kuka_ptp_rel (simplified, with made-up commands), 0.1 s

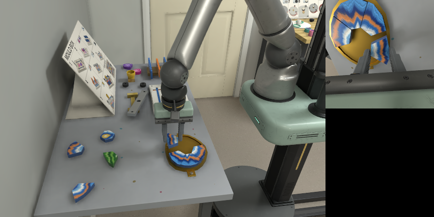R joints -8 31 21 115 -18 37 132, 459 194 49, 0 0 -100, 100 -3 0, 37. Torso joints 482. Camera 572 840 612, -10 -82 -57, -99 13 0

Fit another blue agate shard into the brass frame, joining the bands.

PTP_REL {A1 -0.64, A2 0.16, A3 -0.57, A4 0.07, A5 0.29, A6 -0.35, A7 1.73}
GRIP(32.6)
